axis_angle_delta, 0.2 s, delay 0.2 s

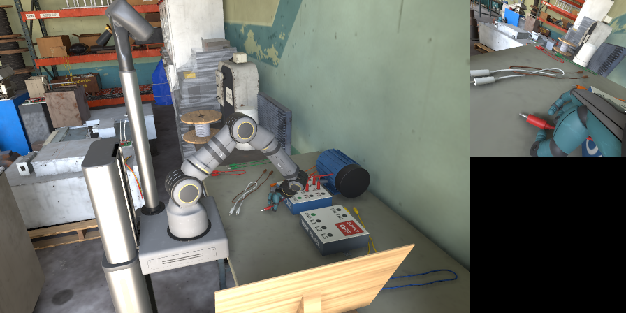R 403 159 10, -36 2 -93, 8 100 0, 18, tips 14 18 90, 14 61 92, 6 36 62. Base. Camera 38 -936 764, 19 89 -41, 97 -23 -6

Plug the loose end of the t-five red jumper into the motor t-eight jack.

position: -0.4 0.0 -0.7; rotation: -0.06 -0.52 0.85 0.7; thumb: 0.0 0.0 0.0; index: 0.0 0.0 0.0; middle: 0.0 0.0 0.0
base: 0.0 0.0 0.0
